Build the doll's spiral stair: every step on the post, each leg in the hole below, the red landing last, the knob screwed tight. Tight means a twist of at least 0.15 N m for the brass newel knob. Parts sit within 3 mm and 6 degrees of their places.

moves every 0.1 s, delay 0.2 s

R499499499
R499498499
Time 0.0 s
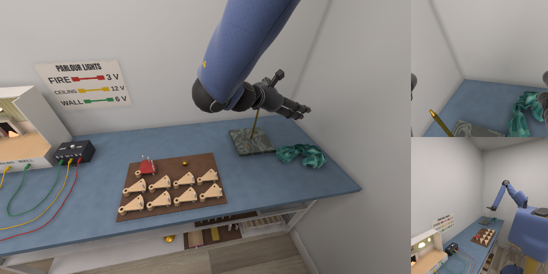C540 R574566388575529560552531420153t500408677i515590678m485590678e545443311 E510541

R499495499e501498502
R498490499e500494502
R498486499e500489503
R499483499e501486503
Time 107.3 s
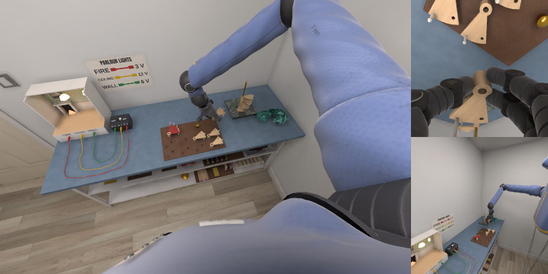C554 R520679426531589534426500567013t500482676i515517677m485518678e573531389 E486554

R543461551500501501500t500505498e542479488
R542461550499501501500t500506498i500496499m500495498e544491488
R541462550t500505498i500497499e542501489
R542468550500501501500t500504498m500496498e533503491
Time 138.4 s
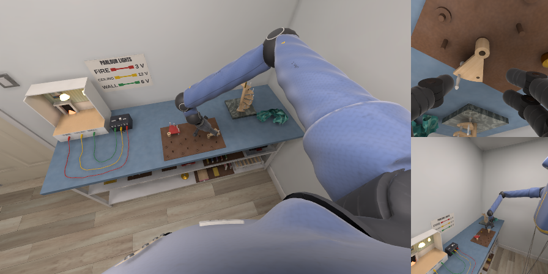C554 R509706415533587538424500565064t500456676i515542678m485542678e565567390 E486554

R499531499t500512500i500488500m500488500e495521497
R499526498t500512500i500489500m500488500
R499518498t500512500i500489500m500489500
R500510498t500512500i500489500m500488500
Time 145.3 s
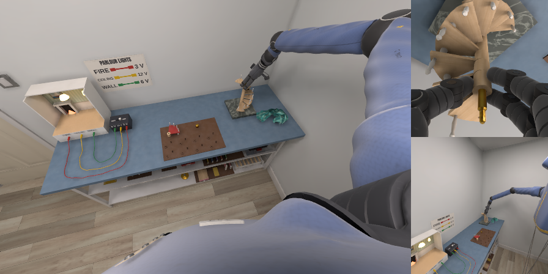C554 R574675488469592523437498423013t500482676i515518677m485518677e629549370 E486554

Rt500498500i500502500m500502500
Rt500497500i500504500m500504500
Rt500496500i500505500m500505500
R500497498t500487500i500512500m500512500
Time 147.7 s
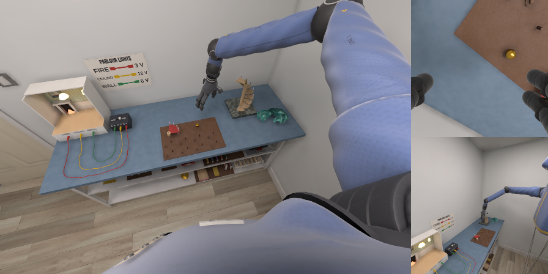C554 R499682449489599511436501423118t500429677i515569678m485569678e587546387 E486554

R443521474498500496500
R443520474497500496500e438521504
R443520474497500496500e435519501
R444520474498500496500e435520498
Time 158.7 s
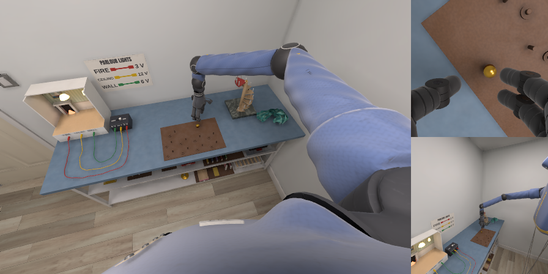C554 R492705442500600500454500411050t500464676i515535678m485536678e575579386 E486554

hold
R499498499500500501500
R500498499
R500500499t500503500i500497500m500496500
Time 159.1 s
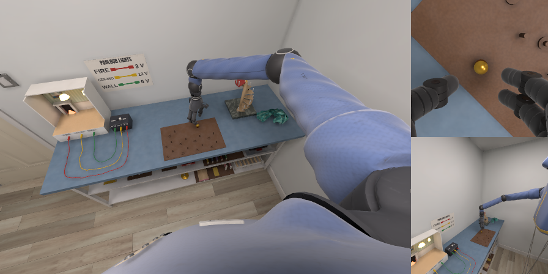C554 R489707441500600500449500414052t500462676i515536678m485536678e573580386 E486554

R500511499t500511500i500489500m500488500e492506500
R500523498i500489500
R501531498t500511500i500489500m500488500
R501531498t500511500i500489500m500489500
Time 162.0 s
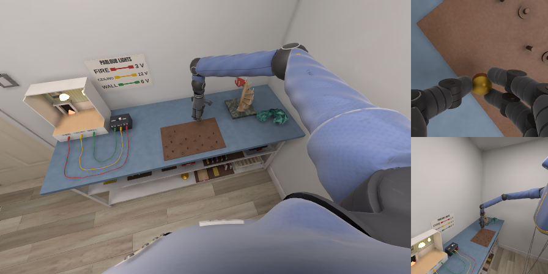C554 R498699444499600501472501404015t500481676i515519677m485517678e581572387 E486554

R547451523500455500500
R547453523500456500500
R546453522500456499500
R545454522500457499500
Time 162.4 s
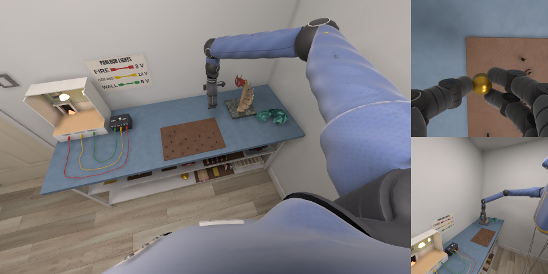C554 R517680454499600500534500406015t500481676i515519677m485517678e593555386 E486554

R545455522500457499500e511464496
R545457521500458500500e510464495
R547461523500459500500
R551468524500459499500
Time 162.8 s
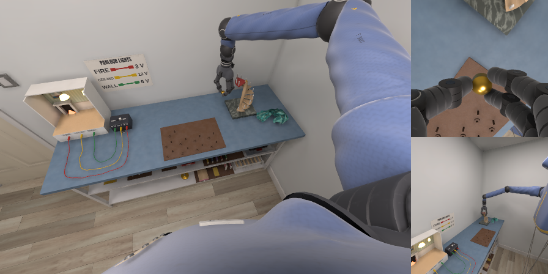C554 R536662463499600499582501443015t500481676i515519677m485517678e600538383 E486554

R553478525500461499500
R553488526500465499500
R549497524501470499500
R544502521501474500500
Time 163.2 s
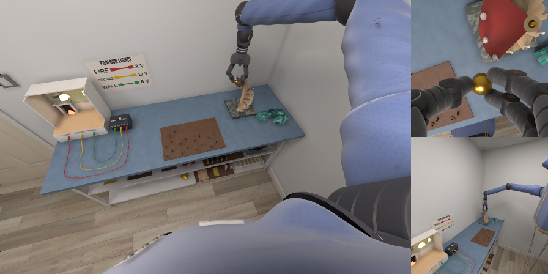C554 R558653474499600499600500495015t500481676i515519677m485517678e603530382 E486554

R536503516501480500500i500495499
R525502511501487499500
R513500505501493499500
hold
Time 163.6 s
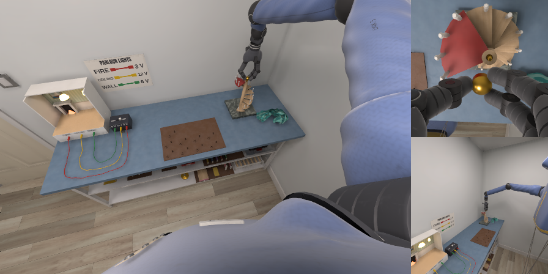C554 R573655482499600499597501525015t500481676i515519678m485517678e602530381 E486554

R500498499
hold
hold
R497501502
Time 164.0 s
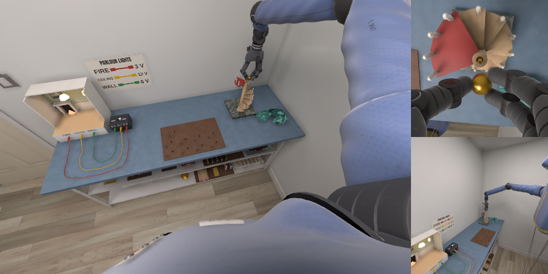C554 R575655483500600499596500527015t500481676i515519678m485517678e602530382 E486554

R494505509501500499500
R492508511
R493509509501500499500
R497509504
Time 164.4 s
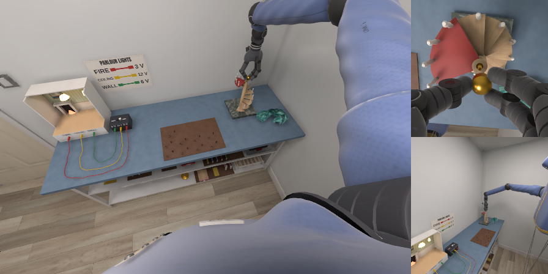C554 R573658486501600500596499527015t500481676i515519678m485517678e597533384 E486554

R499507500
R501505497
hold
R500500498
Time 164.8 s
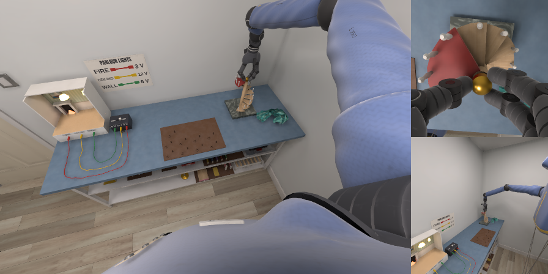C554 R573661488501600500596499527015t500481676i515519678m485517678e595536384 E486554

hold
hold
R500500498500503500500
R500500499500509500500
R500500499500524500500
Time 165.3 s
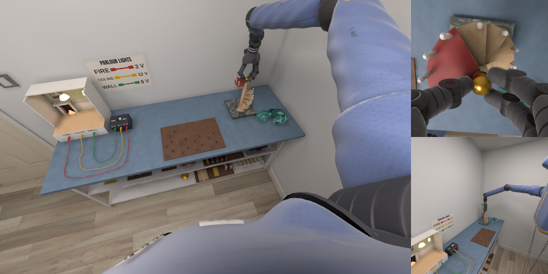C554 R573661488501600501597499525015t500481676i515519678m485517678e595536385 E486554

R499500499500543500500
R500500500501554500500
R500500500501557500500
R501500500500557501500
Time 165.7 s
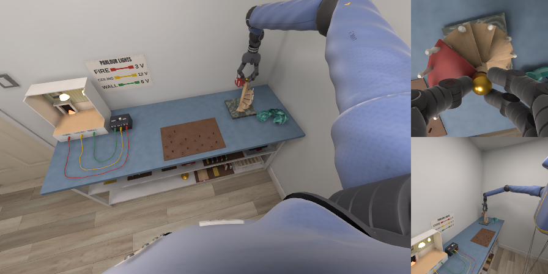C554 R573661488501600500596499474015t500481676i515518678m485517678e596541385 E486554

R501500500500557501500
R501500499500556500500
R501500499500555500500
R501500498500555500500
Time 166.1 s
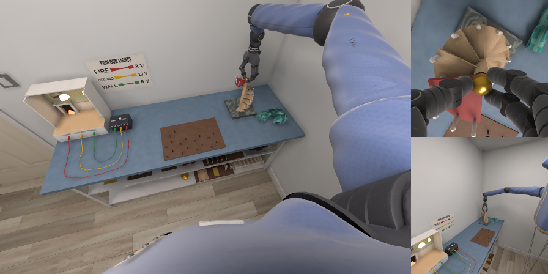C554 R573661489500600500548500412015t500481676i515519678m485517678e597547385 E486554

R501500498500555500500
R501500498500554500500
R501500497500554500500
R501500497500554500500
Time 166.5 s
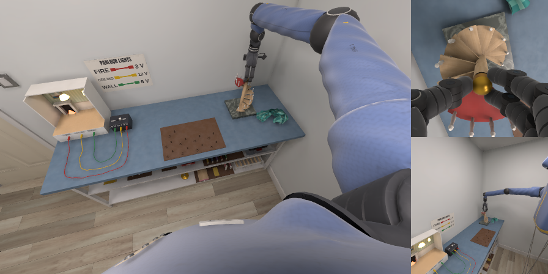C554 R573661489500600500473500404015t500481675i515519678m485517678e598553384 E486554

R501500496500554500500
R500500496500553500500e492511502
R500500496500552500500e492510502
R499500496500551500500e491511503
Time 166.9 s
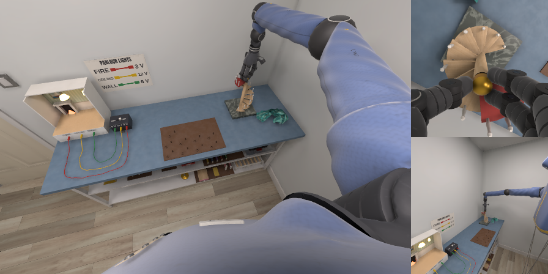C554 R574662488500600500414500449015t500481675i515519678m485517678e599557384 E486554

R499500496500552500500e491513502
R499500496500552500500e491511502
R499500496500551500500e490506504
R498500496500549500500e490504504
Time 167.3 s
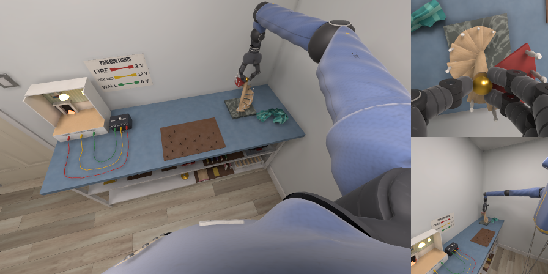C554 R574662488500600500402500520015t500481675i515519678m485517678e600560383 E486554

R498500497500549500500e489504504
R498500497500550500500
R498500497500550500500e489504504
R498500497500550500500
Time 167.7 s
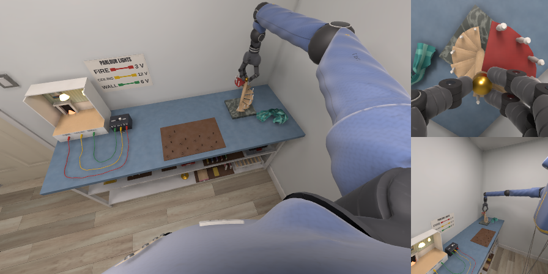C554 R574661488500600500439500579015t500481676i515519678m485517678e600560383 E486554

R497499498500549500500e490502502
R497500498500549500500e489501502
R497500498501550500500
R497500499501550500500e490503503
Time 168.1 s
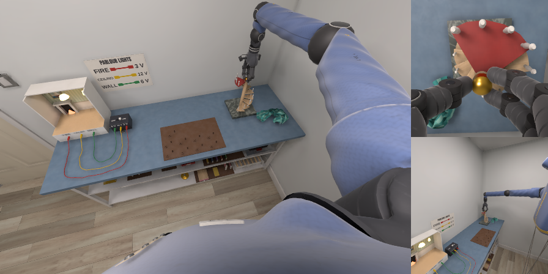C554 R573661487501600500504500600015t500481676i515518678m485516678e600559384 E486554

R498500499500550500500
R498499499500547500500e487502504
R498500499500532500500
R498499499501513500500
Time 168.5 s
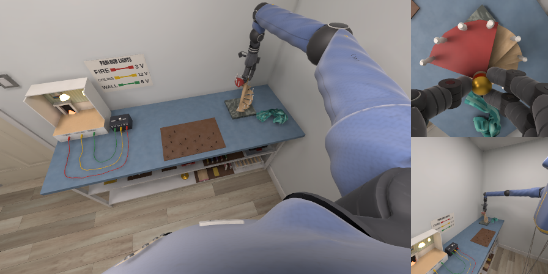C554 R573662487500600500568500574014t500481676i515518677m485516678e599560384 E486554

hold
hold
Rt500506498m500495498
R499498499500499500500t500502499i500498499m500498499e489496504
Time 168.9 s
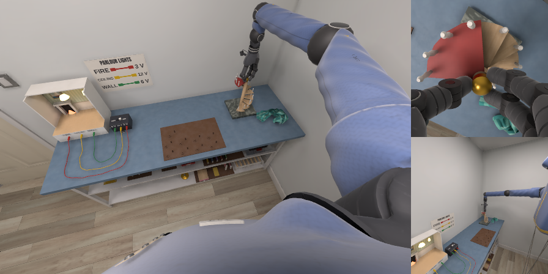C554 R573662487500600500576500565015t500481676i515518677m485516678e600560384 E486554

R499498499500496500500t500499500i500501500m500501500e489495504
R499497498500490500500t500498500i500502500m500502500e490495504
R499497498500474500500t500497500i500504500m500504500
R499497498500458500500
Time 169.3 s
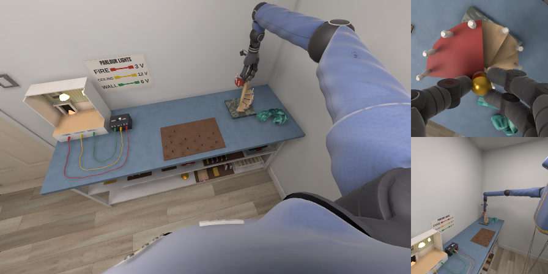C554 R573662487500600500571500570018t500479676i515519678m485517678e600558384 E486554

R499498497500450500500e491493502
R500498497500448500500m500502500
R501497497501448500500i500501500m500503500
R500497497500448500500
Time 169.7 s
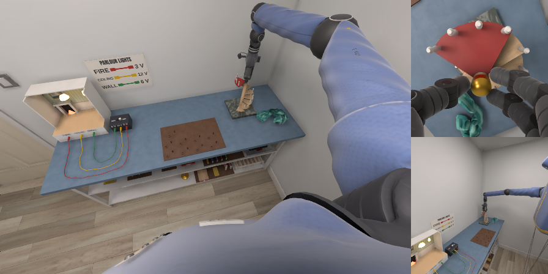C554 R573661487500600500513500599023t500476676i515522677m485520677e600554383 E486554

R501498498500448500500t500499501i500501501
R500498499500448500500m500501501e487493504
R501498498500448500500i500501500
R499497499500447500500t500499500m500501500
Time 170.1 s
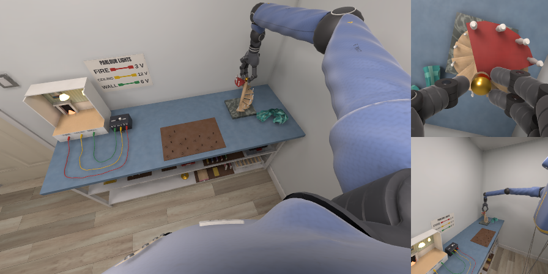C554 R574662487500600500442500582026t500475676i515523678m485523678e600550384 E486554

R499498499500446500500
R500499499500445500500e484491505
R500498499500446500500
R500497499501450499500
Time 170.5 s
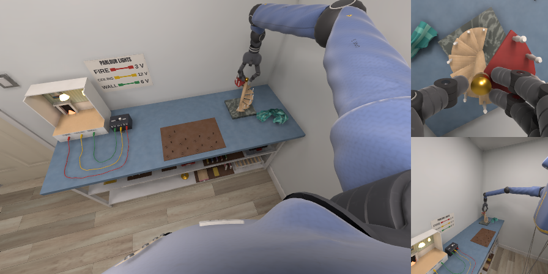C554 R574662488500600500402500518027t500474677i515524678m485524678e598545384 E486554

R499498498501454500500
R499498498500454500500
R499497499500449500500
R498498499500445500500
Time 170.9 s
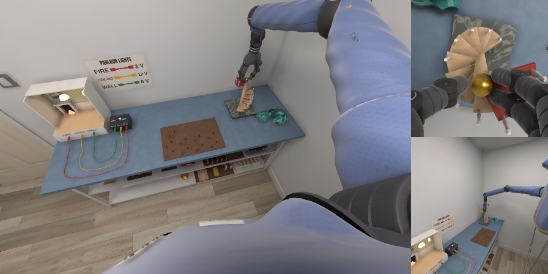C554 R574662488500600500414500450027t500474677i515524678m485524678e596539385 E486554

R499499499500443500500
R498498499501443500500
R498497498501442500500
R498497497500444500500
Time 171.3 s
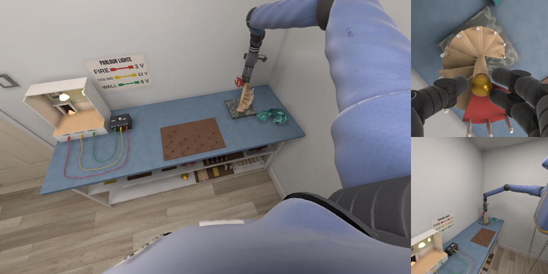C554 R574662488500600500477500403027t500474677i515524678m485524678e593534385 E486554

R498498497500447500500
R498498498501450500500
R499498497501451500500
R499498497500451500500
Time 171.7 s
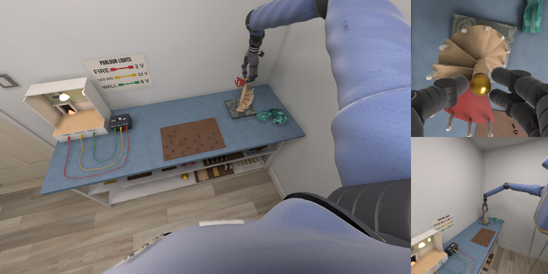C554 R573661488500600500544500410027t500474677i515524678m485524678e590529385 E486554

R499498497500451500500
R499498497500450500500
R500498497500450500500
R499498497500451500500
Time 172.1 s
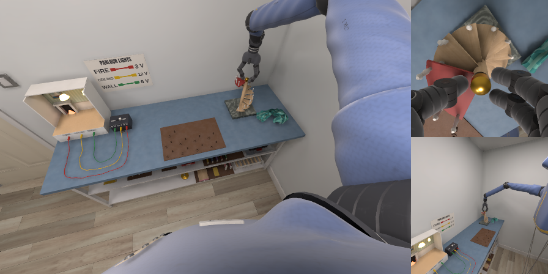C554 R573661488500600500595500469027t500474677i515524678m485524678e589526385 E486554

R499498497500457500500
R499498498500474500500
hold
hold
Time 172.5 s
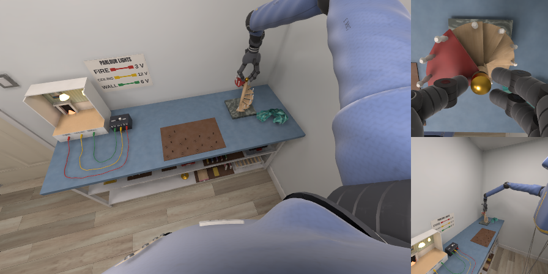C554 R573661488500600500596500526027t500474677i515524678m485524678e590526385 E486554

hold
Rt500505500i500495500m500495500e497514503
R499498498500501500500i500491500m500491500
R499498498500502500500t500505500i500496500m500496500
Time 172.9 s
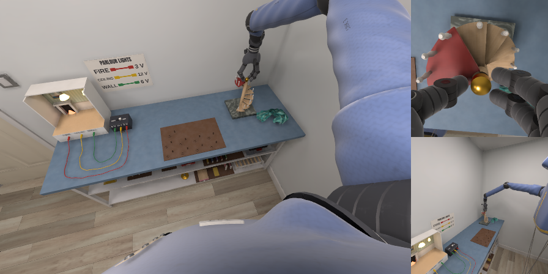C554 R573661488500600500596500527025t500475677i515523678m485523678e590527385 E486554

Rt500502500i500495500m500495500
R498498498500502500500t500502499i500498499m500499499
R499498498500503500500t500506498i500495499m500496499
R499498498500505500500t500509496i500493497m500494497
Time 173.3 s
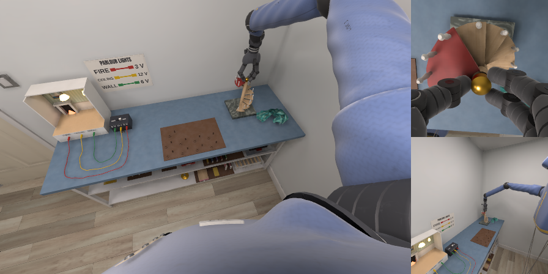C554 R573662488500600500597500525017t500479677i515519678m485518678e590528385 E486554

R499498498500511500500i500492497m500493498
R499498499501530500500t500509497i500492497m500493498
R499497499501549500500
R499497499500559500500
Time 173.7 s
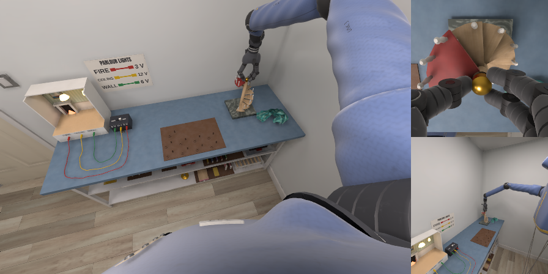C554 R572662488500600500600500504015t500481676i515518678m485517678e592530385 E486554

R499498500500559500500
R499498500500559500500
R500498499500558500500
R501498499500557500500
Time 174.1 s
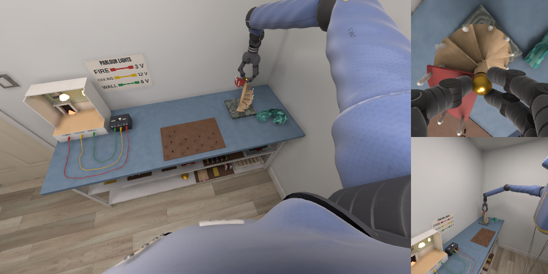C554 R572662488500600500570500428015t500481676i515518678m485517678e595538385 E486554

R501498498500556500500
R500498498500556500500
R500498498500556500500
R500498497500555500500
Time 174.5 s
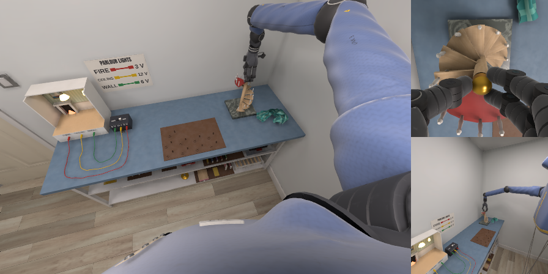C554 R573662488500600500495500400015t500481676i515518678m485517678e597545384 E486554

R500498497500554500500
R500498497500553500500
R500497497500554500500
R500498496500554500500e491513504
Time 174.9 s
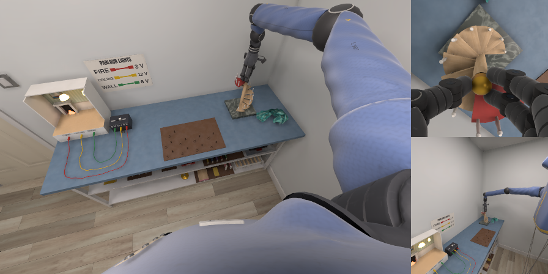C554 R573662488500600500426500433015t500481676i515518678m485517678e599551384 E486554

R499498496500552500500e491511503
R499498496500551500500
R498497496500551500500
R498498496500551500500
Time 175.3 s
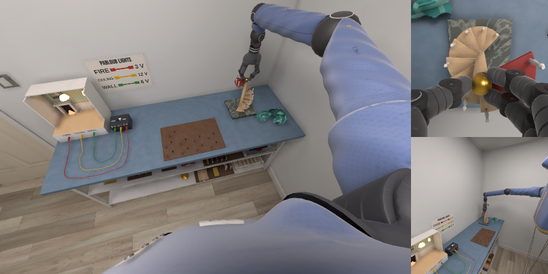C554 R574661488500600501400500502015t500480676i515518678m485516678e600554383 E486554

R498498496500551500500
R498497496500551501500
R498497497500551501500
R497497497500551500500e487506504
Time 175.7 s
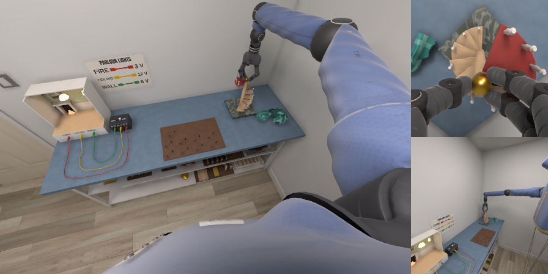C554 R574661487500600500427500569015t500480676i515518678m485516678e601558383 E486554

R497497497500550500500
R497497497500549500500e488501504
R497498497500549501500
R497497498500549500500e487502503
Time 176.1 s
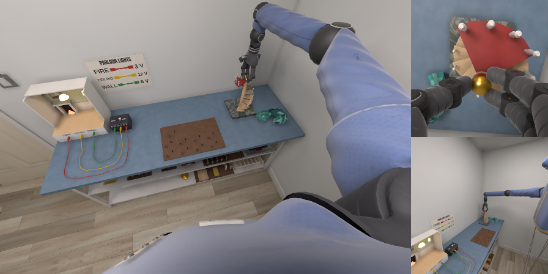C554 R573662487500600500491500600014t500480676i515518678m485517678e601560383 E486554

R497497498500549500500e486501505
R497497499500549500500e486500504
R497497499500544500500
R497497499500527500500
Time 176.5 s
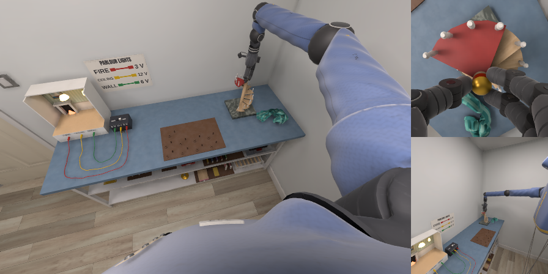C554 R573662487500600500558500581015t500480676i515518678m485517678e600560383 E486554

hold
R498497498
R498497498501500500500
hold
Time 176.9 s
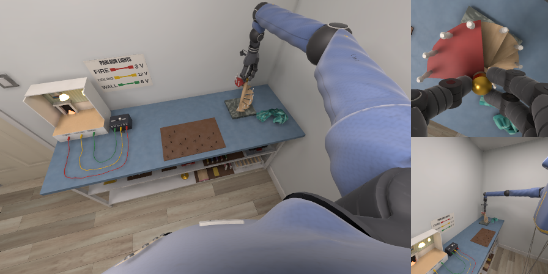C554 R573662487500600500576500565015t500480676i515518678m485517678e599561383 E486554

Rt500507497m500495498
Rt500506498i500495498m500496498e489497504
R498497498500499501500t500502500i500498500m500499500
R498497498500498500500t500499500i500501500m500501500
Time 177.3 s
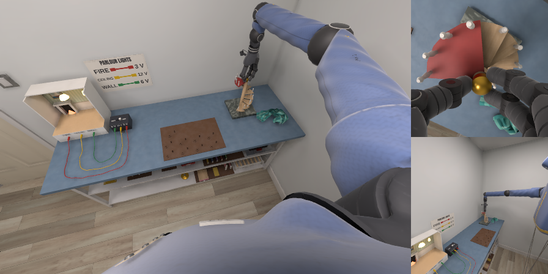C554 R573662487500600500576500565015t500481676i515518678m485517678e600560383 E486554

R498498498500495500500t500498500i500502500m500502500e488497504
R498498498500488500500t500496500i500503500m500503500e489495503
R499497498500472500500t500496500i500504500m500504500
R500498498500457500500
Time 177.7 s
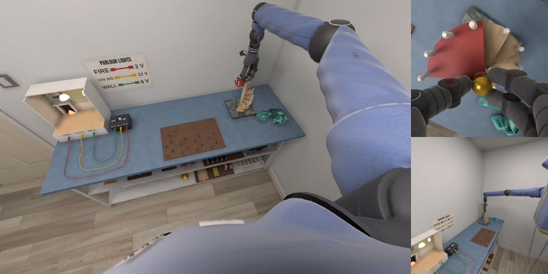C554 R572662487500600500571500571020t500478677i515521678m485520678e600557383 E486554

R501498497500449500500
R501498497500448500500e491492502
R501497498500448500500m500501500
R500497498500448500500
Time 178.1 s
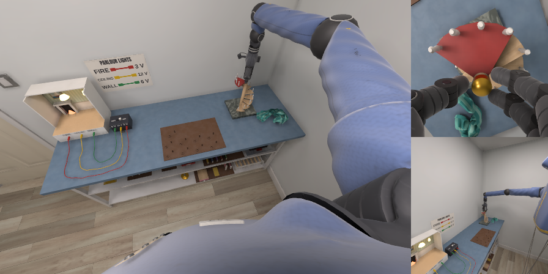C554 R573662487500600500511500599026t500475677i515524678m485522678e600554383 E486554

R500498498500448500500t500499500m500501500
R500499498500448500500m500501500
R501499498500448500500e488492505
R500497499500447500500
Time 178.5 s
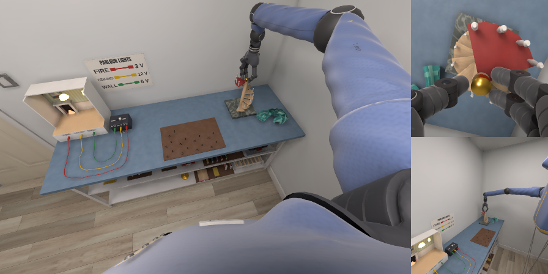C554 R573661487500600500440500580027t500475677i515524678m485523678e599550384 E486554

R499497499501447500500
R500497499501451500500
R501498498500454500500
R499498499500453500500
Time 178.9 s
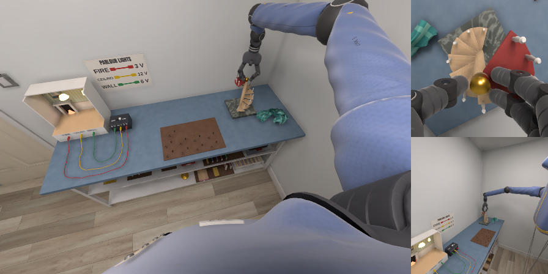C554 R574661488500600500402500518027t500474677i515524678m485524678e599544384 E486554

R499498499500449500500
R499499499500446500500
R498498499500445500500
R498497499501444500500
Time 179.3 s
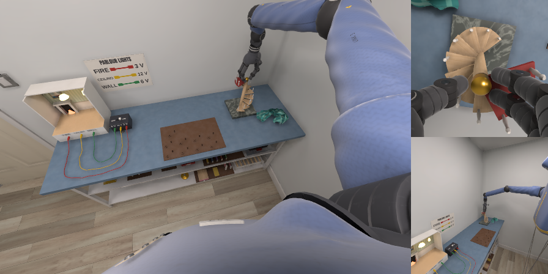C554 R574661488500600500414500449027t500474677i515524678m485524678e596540384 E486554

R499498498501443500500e486489503
R499498498501442500500
R498497498500443500500
R498498498500445500500
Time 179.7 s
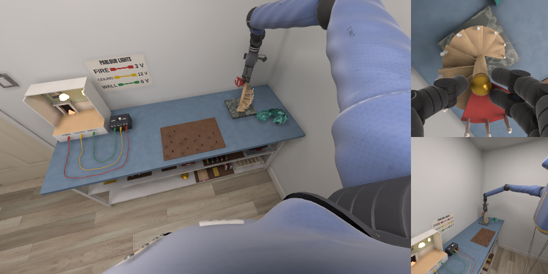C554 R573662488500600500479500402027t500474677i515524678m485524678e593533385 E486554

R498498498501448500500
R498498498501449500500
R498498497500450500500
R499498497500450500500
